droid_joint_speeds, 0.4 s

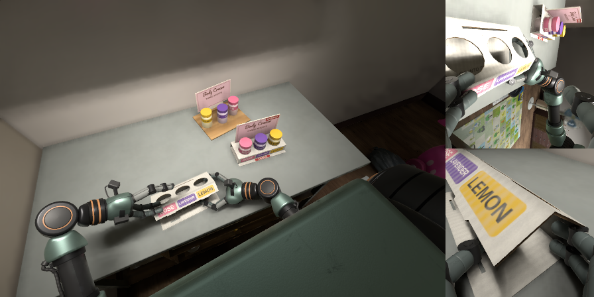R joints -25 10 106 78 -50 -1, 400 -107 798, 55 75 -37, 83 -55 11, 68, tips 0 -43 146, 12 43 147, -12 42 147. L joints -4 -2 118 59 -101 109, 385 31 922, 3 -86 -52, -3 -52 86, 99, tips 0 59 145, 12 -58 146, -12 -57 147. Torso joints 712. Base. Camera 114 -33 1464, 53 -26 -81, -45 -89 0

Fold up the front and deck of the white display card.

[0.00, 0.00, 0.00, 0.00, 0.00, 0.00, 0.43, 0.000, 0.000, 0.000, 0.000, 0.000, 0.000, 0.000, 0.000, 0.000, -0.03, -0.01, 0.05, -0.01, -0.03, 0.04, 0.18, 0.000, 0.000, 0.000, 0.000, 0.000, 0.000, 0.000, -0.002, -0.002, 0.000, 0.000, 0.000, 0.000]
